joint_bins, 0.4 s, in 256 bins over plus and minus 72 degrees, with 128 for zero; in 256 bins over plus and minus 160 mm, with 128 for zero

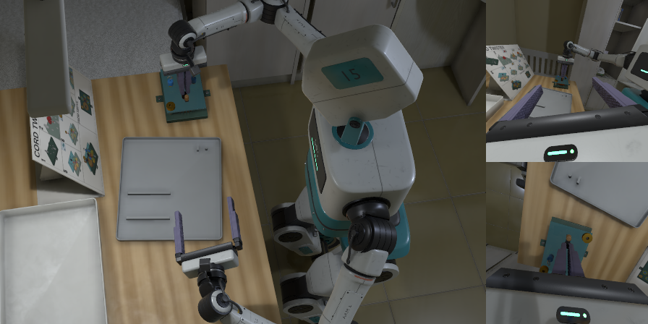R joints 75 65 -68 96 -96 99 -73, 464 -386 89, 0 0 -100, 98 21 0, 5. L joints 30 45 -14 105 -53 72 -37, 438 107 259, 2 -99 -10, -94 -6 33, 128. Torso joints 309. Base. Camera 491 847 1814, -9 -49 -87, -99 10 5

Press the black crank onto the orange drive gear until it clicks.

136 133 135 141 138 142 137 82 128 128 128 128 128 128 128 255 128 128 128 128
